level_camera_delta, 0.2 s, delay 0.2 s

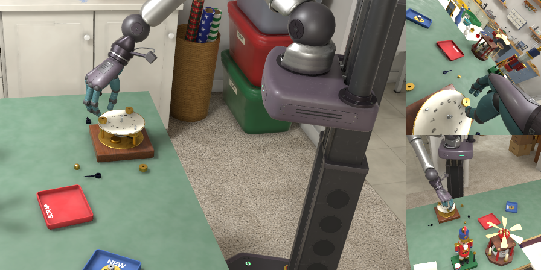R -184 852 1427, 0 100 0, -72 0 -70, 30, tips 15 24 124, 23 69 125, 6 69 125, -10 40 66, -21 39 59. Base. Camera 977, 6 54 84, 99 -11 0

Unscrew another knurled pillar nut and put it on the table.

R500527500500500500493t500504500i500497500m500495500r500501499l500500500
